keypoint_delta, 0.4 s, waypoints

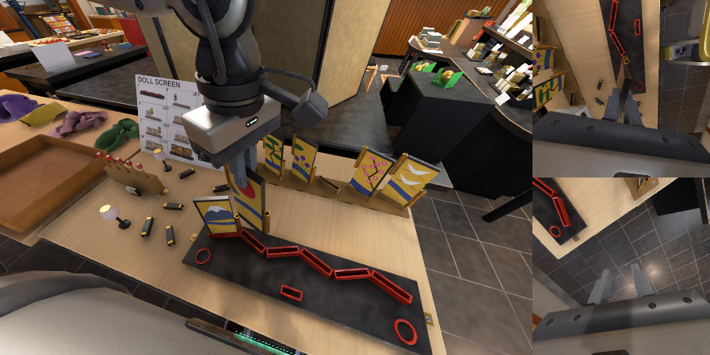R 510 244 140, 0 100 0, 59 0 81, 36. L -34 210 192, 0 100 0, -65 0 -76, 9. Base. Head 16 48. Camera 506, 0 74 67, 100 0 0

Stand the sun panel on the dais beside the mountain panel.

R500500500 L496562504508499505495499491 B500500500
